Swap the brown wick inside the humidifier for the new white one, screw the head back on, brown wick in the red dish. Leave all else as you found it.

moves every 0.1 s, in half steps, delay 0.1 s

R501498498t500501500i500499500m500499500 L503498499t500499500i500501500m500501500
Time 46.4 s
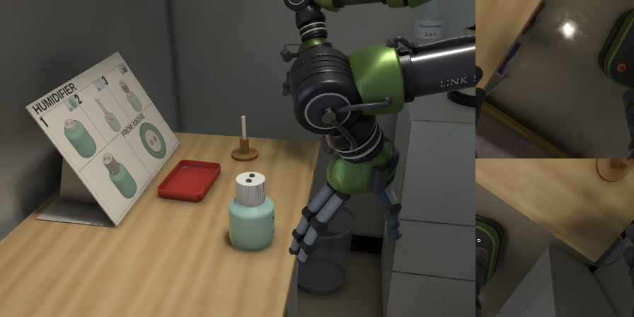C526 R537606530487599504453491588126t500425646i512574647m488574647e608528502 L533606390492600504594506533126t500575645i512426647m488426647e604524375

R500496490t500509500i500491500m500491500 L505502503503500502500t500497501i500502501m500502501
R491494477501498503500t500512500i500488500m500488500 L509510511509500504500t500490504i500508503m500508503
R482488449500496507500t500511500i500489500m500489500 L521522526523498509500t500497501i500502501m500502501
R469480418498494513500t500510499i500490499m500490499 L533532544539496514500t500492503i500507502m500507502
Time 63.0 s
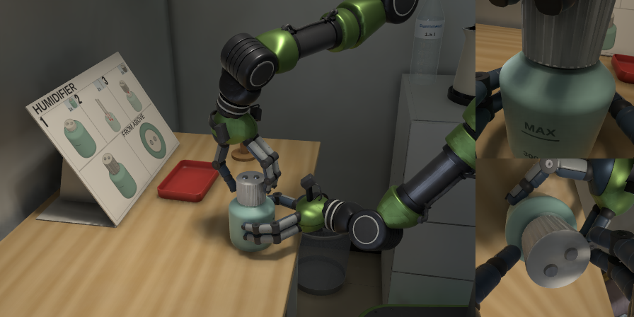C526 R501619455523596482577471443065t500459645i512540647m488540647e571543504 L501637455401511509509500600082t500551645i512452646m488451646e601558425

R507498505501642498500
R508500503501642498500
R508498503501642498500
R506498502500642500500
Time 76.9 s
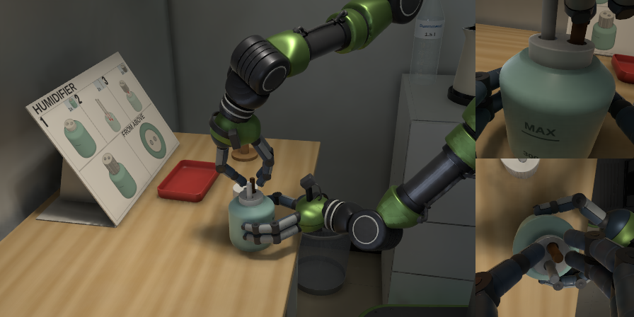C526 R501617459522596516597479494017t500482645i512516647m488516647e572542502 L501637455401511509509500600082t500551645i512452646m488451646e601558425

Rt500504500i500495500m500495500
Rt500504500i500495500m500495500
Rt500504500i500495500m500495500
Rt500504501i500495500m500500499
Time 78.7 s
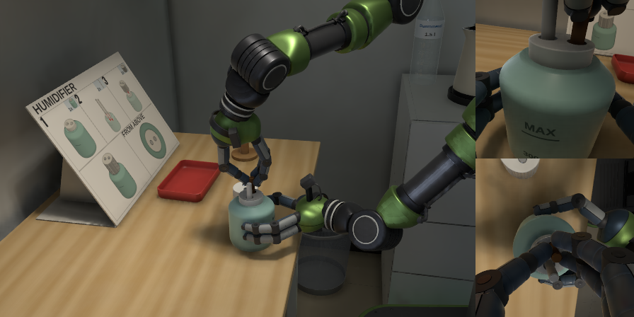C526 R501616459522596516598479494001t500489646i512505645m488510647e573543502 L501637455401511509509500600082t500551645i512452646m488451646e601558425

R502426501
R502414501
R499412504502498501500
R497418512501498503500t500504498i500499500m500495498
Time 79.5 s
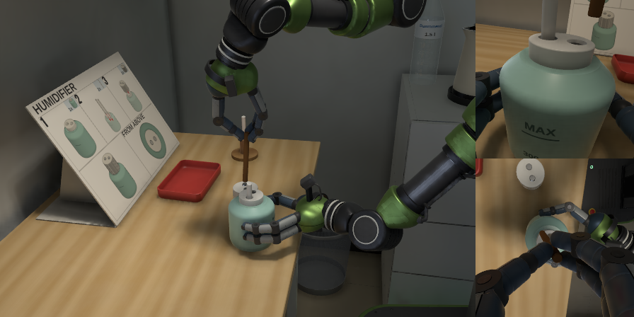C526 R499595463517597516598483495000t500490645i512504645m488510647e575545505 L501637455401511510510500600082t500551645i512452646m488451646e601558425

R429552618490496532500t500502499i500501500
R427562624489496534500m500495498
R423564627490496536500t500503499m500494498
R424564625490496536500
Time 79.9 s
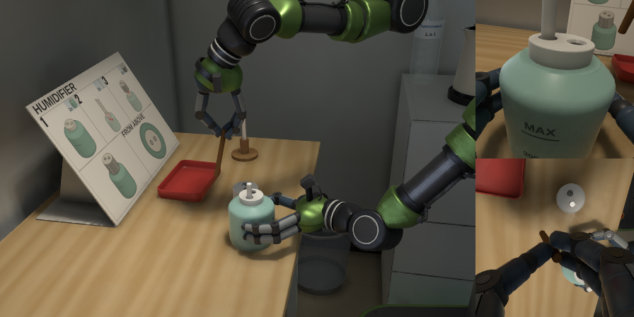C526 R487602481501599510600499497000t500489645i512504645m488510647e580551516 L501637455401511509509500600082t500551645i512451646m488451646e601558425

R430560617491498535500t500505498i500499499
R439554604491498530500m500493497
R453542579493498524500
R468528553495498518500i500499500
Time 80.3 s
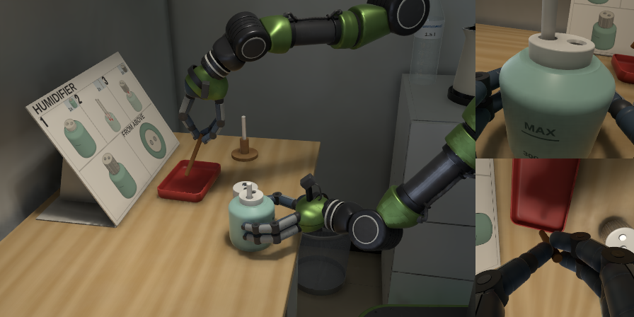C526 R473613503480598504598520498000t500490645i512504644m488509647e584553526 L501637455401511509510500600082t500551645i512451646m488451646e601558425

R484514530
Rt500503499i500501501m500494498
Rt500502499i500502501m500495498
hold
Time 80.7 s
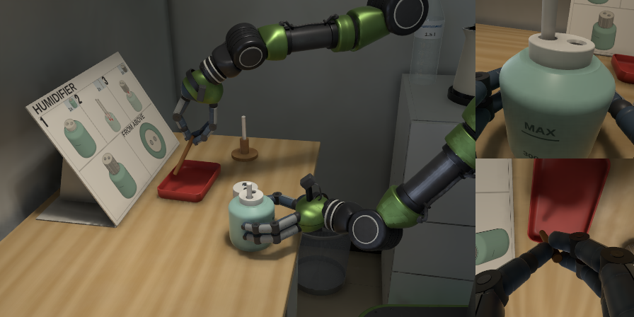C526 R470616508474597502597526499000t500490645i512503645m488509647e584554527 L501637455401511509510500600082t500551645i512451646m488451646e601558425

hold
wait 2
R502498497
hold
hold
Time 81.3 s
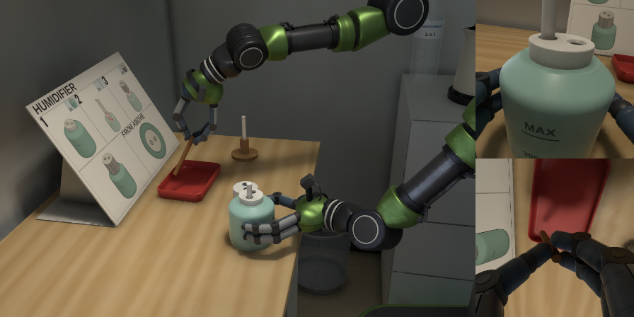C526 R470616508474597503597526499001t500489645i512505645m488509647e585554527 L501637455401511509510500600082t500551645i512451646m488451646e601558425

hold
hold
R494506501
R487512501
R480526501
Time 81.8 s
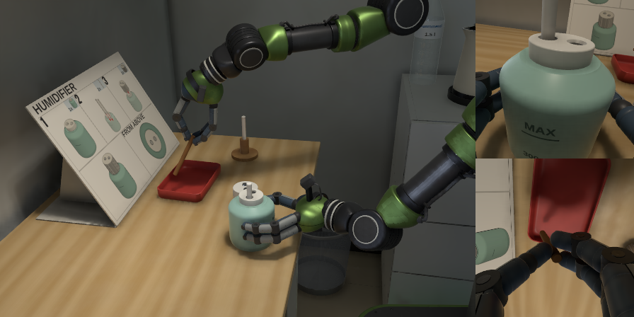C526 R469617508474597503597526499001t500489645i512505645m488509647e583553527 L501637455401511509510500600082t500551645i512451646m488451646e601558425

R477534501
R485542504
R496544509499500502500
R508542520
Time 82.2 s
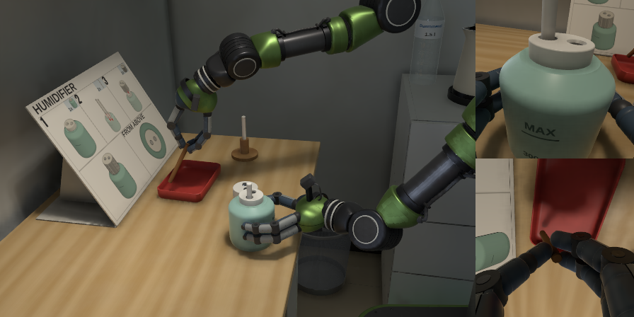C526 R466622508474597503597526499001t500489645i512505645m488509647e579552526 L501637455401511509510500600082t500551645i512452646m488451646e601558425

R515538532
R517536543496498502500
R517538546
R515542549496498502500
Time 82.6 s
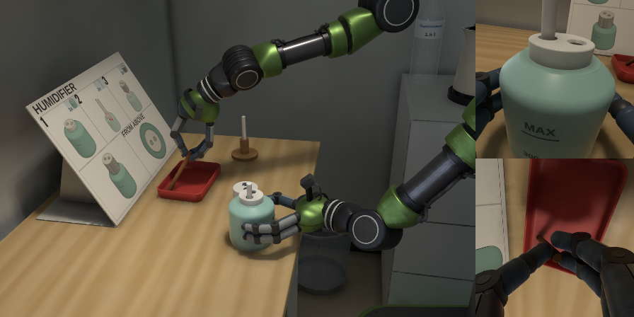C526 R467629512474596502596526499001t500489645i512505645m488509647e580552528 L501637455401511509510500600082t500551645i512452646m488451646e601558425

R511546544498500503500
R505548539498500503500
R502548533496498502500
R499538523
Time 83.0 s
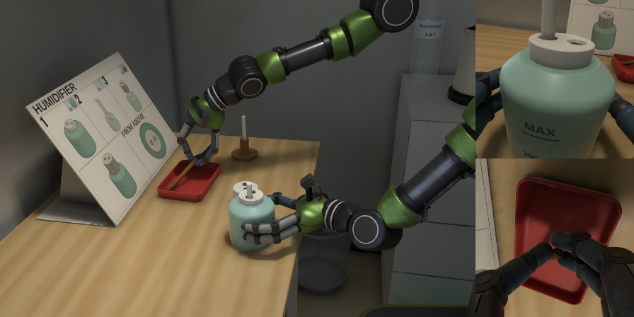C526 R469638521472596499596528499001t500489645i512505645m488509647e579552531 L501637455401511509510500600082t500551645i512452646m488451646e601558425

R500528517m500496498
R502514508499500502500t500501500m500499500
Rt500499500i500501500m500501500
Rt500498500i500502500m500502500
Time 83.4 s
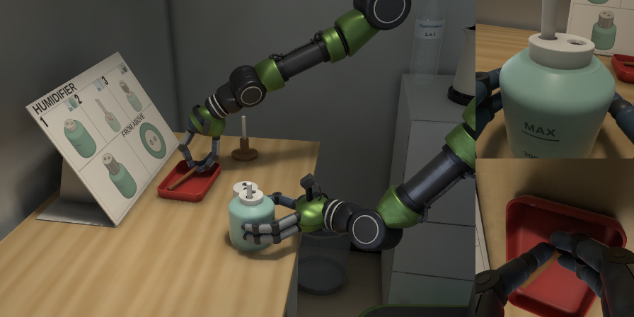C526 R469642523472596498596528499001t500489645i512505645m488509647e577551531 L501637455401511509509500600082t500551645i512451646m488451646e601558425

Rt500496500i500504500m500503500
Rt500495500i500505500m500504500
Rt500495500i500509501m500506500
Ri500508501m500505499
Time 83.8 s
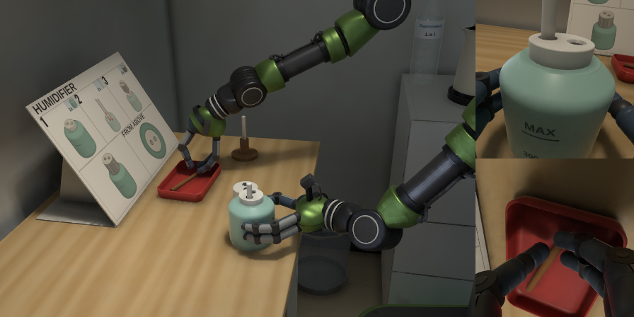C526 R469643523471596498596529499008t500485645i512508645m488513647e577551531 L501637455401511509509500600082t500551645i512451646m488451646e601558425

Ri500506501
hold
hold
Ri500501500
hold
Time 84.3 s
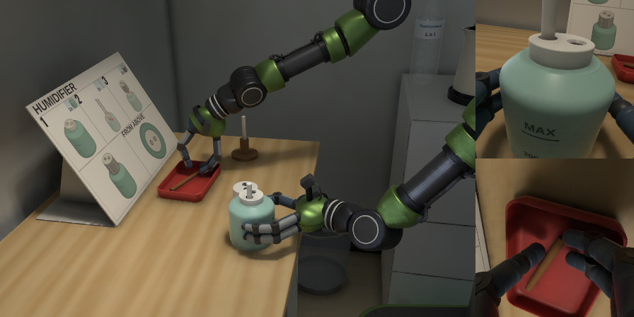C526 R469642523471596498596529499018t500482645i512517646m488517646e577551531 L501637455401511509509500600082t500551645i512451646m488451646e601558425

hold
R502492501
R502482501
R502466501
R505448503500502500500
R516428509498504499500
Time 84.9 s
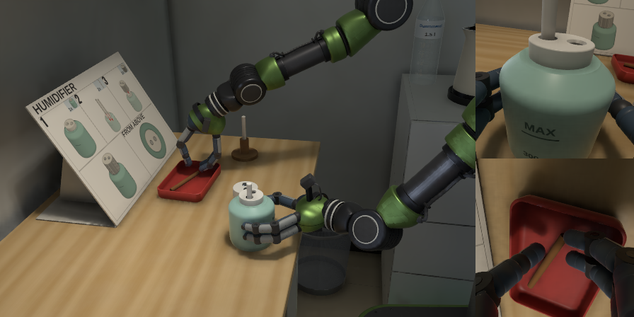C526 R469640523471596498596529499018t500482645i512517646m488517646e578552531 L501637455401511509510500600082t500551645i512451646m488451646e601558425

R530412513497508498500
R549404524493512495500
R568404535489518495500
R585418549485524494500
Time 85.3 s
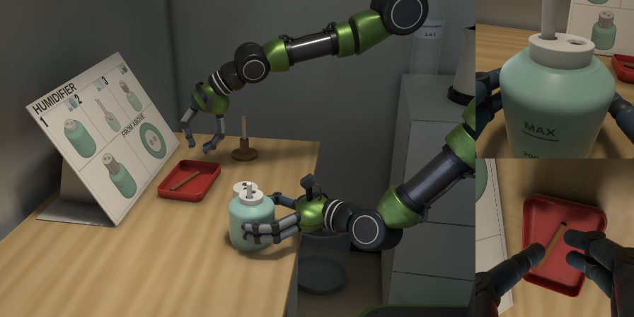C526 R474625526473596497596527494018t500482645i512517646m488517646e593556533 L501637455401511509510500600082t500551645i512451646m488451646e601558425

R596436561481532492500
R601462576474540492500
R596482590470548491500
R580496596466552493500
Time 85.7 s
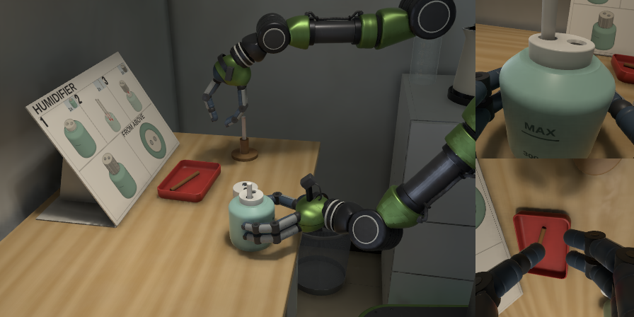C526 R490615536475596490594522472018t500482645i512517646m488517646e609558535 L501637455401511510510500600082t500551645i512451646m488451646e601558425

R559500594469550496500 Lt500472498i500521497m500521497
R536500575475540497500
R519500557482530498500
hold
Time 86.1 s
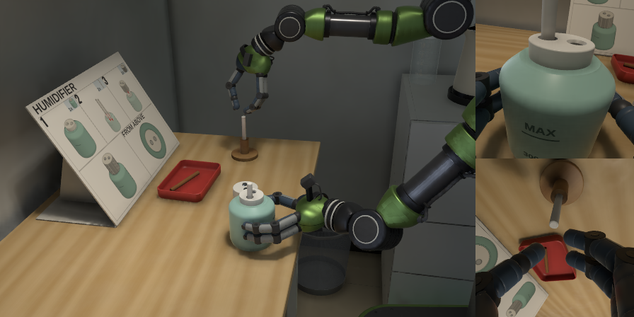C526 R500614551473594480583512445018t500482645i512517646m488517646e614559534 L501637455401511509510500600082t500550645i512451646m488451646e601558425

R503500514
R502500504500502500500
hold
hold
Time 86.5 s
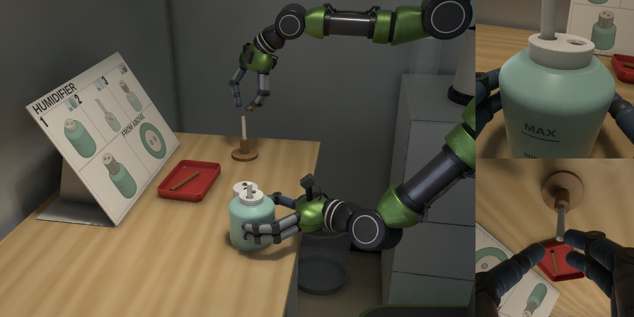C526 R500615553472594478580510441018t500482645i512517646m488517646e614559534 L501637455401511509510500600082t500550645i512451646m488451646e601558425

hold
R501504496
R499510494
R498520492
R498528492
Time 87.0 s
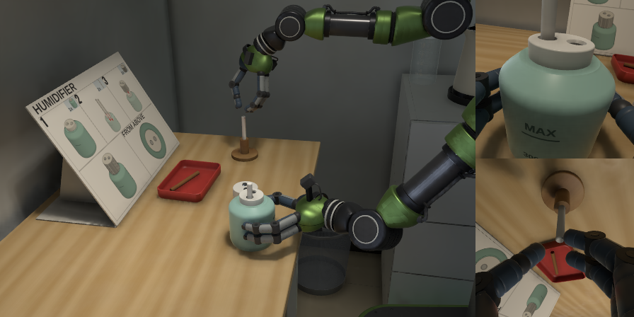C526 R500616553472594478580510441018t500482645i512517646m488517646e614559535 L501637455401511509509500600082t500550645i512451646m488451646e601558425

R500534493
R502534497
R503528499
R503522499
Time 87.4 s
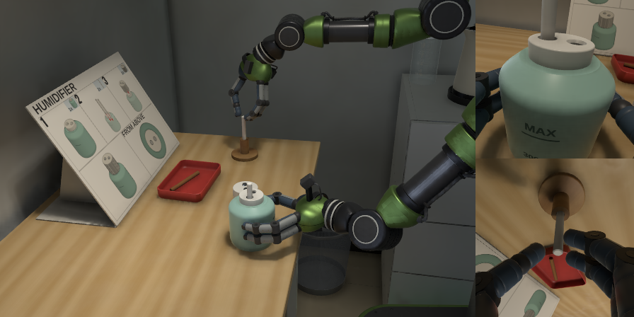C526 R500622552472594478580510441018t500482645i512517646m488517646e613559535 L501637455401511509509500600082t500550645i512451646m488451646e601558425

hold
hold
hold
Rt500503500i500496500m500496500
Rt500504500i500495500m500495500
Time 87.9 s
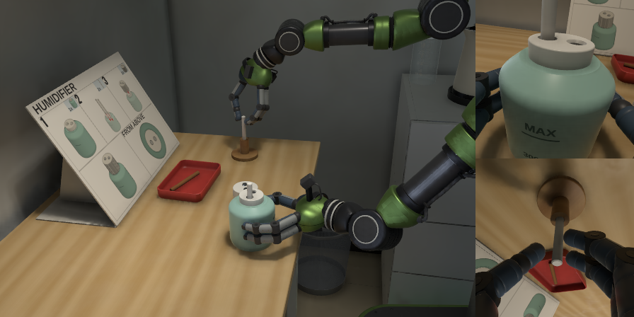C526 R500624552472594478580510441018t500482645i512517646m488517646e613559535 L501637455401511509509500600082t500550645i512451646m488451646e601558425

Rt500504500
Rt500504500i500495500m500495500
Rt500504500i500495500m500495500
Rt500504500i500495500m500495500
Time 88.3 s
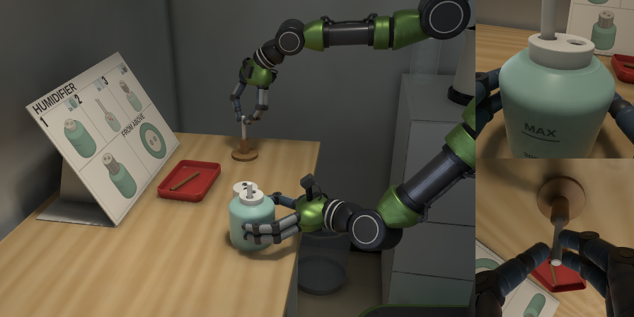C526 R500624552472594478580510441006t500488645i512510647m488511647e613559535 L501637455401511509509500600082t500550645i512451646m488451646e601558425

Rt500504500i500495500m500495500
Rt500501500i500499500m500499500
Rt500504498i500498499m500496498
Rt500508496i500495497m500493496
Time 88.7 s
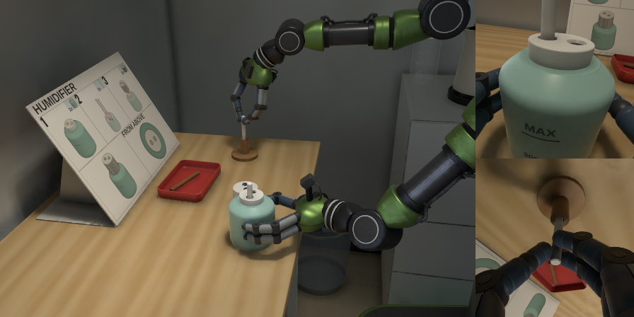C526 R500623552472594478580510441002t500489646i512507647m488510648e613559535 L501637455401511509509500600082t500550645i512451646m488451646e601558425

Rt500510495i500494496m500491495
Rt500508496m500491496
Ri500497499m500489496
hold
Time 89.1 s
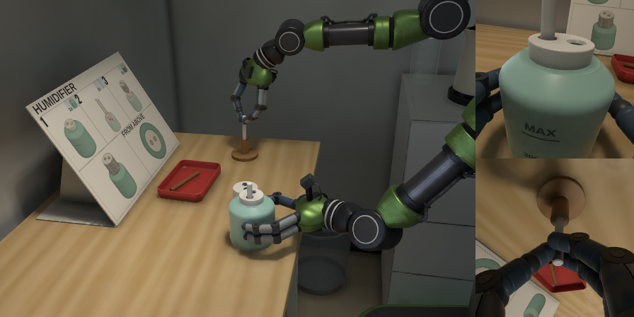C526 R500624552472594478580510441000t500492644i512502643m488510646e613559535 L501637455401511509509500600082t500550645i512451646m488451646e601558425

hold
R503492499
R503484499
R503468499
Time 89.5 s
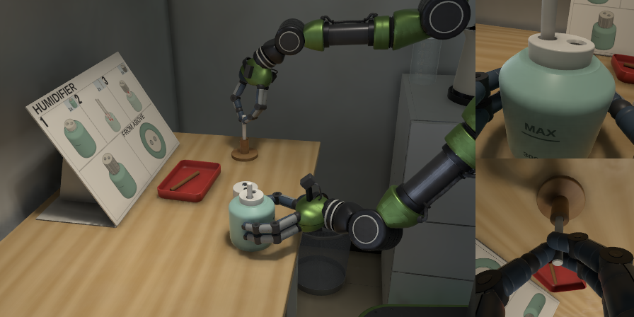C526 R500623552472594478580510441000t500492644i512502644m488510647e613559535 L501637455401511509509500600082t500550645i512451646m488451646e601558425

R500452500
R501436498
R501428496
R503428478500496500500
